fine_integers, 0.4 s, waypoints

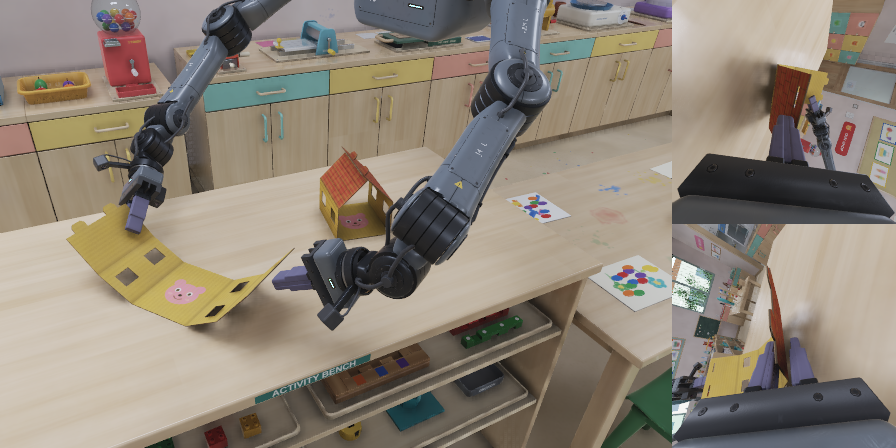R 728 -68 844, 62 68 -40, 25 -65 -72, 20. L 635 293 891, 32 -83 -45, 16 -42 89, 0. Base. Camera 1028 816 1419, -58 -61 -54, -73 68 3
72820,-6765,84392,-20976,710,-8924,2000,63464,29311,89123,20128,3754,2328,0,0,0,0

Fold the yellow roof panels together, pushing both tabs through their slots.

72816,-6744,84391,-20972,702,-8921,1000,63463,29314,89124,20128,3755,2327,140,-10,-5,-2
